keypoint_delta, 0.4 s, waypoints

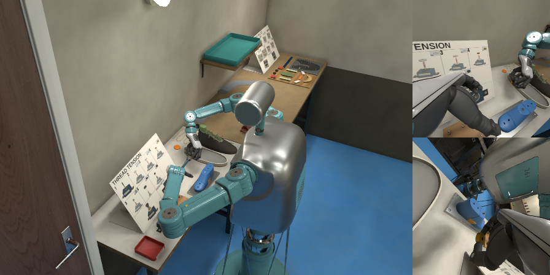R -54 1305 1607, -33 91 -26, 62 0 -78, 11, tips 18 29 107, 18 64 108, 6 45 63. L -90 1218 1383, 49 70 51, 81 -16 -57, 85, tips 15 3 125, 21 -96 125, 4 -96 126. Base. Camera 1405, 1 59 81, 100 -2 0

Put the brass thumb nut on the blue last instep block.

R516492473535500460532500489t501509496i502489494m500500500 L500500500503500497496501502t500501500i500500500m500499500
